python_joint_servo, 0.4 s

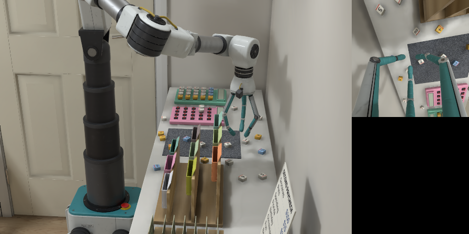R joints 65 50 -90 103 69 -75 -85, 542 -252 84, 0 0 -100, -77 64 0, 34, tips 0 -23 200, 20 12 200, -20 12 200. Torso joints 487. Base. Camera 465 -1842 853, -8 91 -41, 100 9 0
arm.servo_j([1.127, 0.869, -1.563, 1.790, 1.208, -1.314, -1.477])
arm.gripper.move(0.034)
arm.move_thumb(0.000, -0.023, 0.200)
arm.move_index(0.020, 0.012, 0.200)
arm.move_middle(-0.020, 0.012, 0.200)
torso.move(0.487)
base.move(0.000, 0.000, 0.000)

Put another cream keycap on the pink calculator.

arm.servo_j([1.114, 0.885, -1.524, 1.472, 1.300, -1.238, -1.454])
arm.move_middle(-0.021, 0.012, 0.200)
